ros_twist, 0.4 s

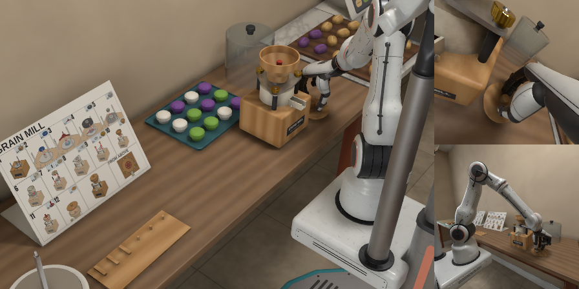R 467 -346 34, -1 0 -100, 98 -18 -1, 38, tips 22 37 176, 33 96 178, 9 96 178, -14 57 93, -30 56 84. Base. Camera -419 1211 1275, 50 -59 -63, -76 -65 1

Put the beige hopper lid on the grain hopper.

twist: {linear: {x: 0.000, y: 0.000, z: 0.000}, angular: {x: 0.00, y: 0.00, z: 0.00}}
gripper: {position: 0.028}
thumb: {thumb_x: 0.002, thumb_y: 0.013, thumb_z: 0.000}
index: {index_x: 0.000, index_y: -0.013, index_z: 0.000}
middle: {middle_x: 0.000, middle_y: -0.010, middle_z: 0.000}
ring: {ring_x: 0.000, ring_y: 0.000, ring_z: 0.000}
little: {little_x: 0.000, little_y: 0.000, little_z: 0.000}
cmd_vel: {linear: {x: 0.000, y: 0.000}, angular: {z: 0.000}}
